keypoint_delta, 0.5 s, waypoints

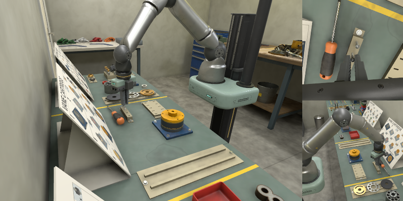R -115 383 804, 0 100 0, 66 0 75, 8. Base. Camera 447, 1 42 91, 100 -2 0

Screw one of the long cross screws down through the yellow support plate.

R511439495506500505493500496
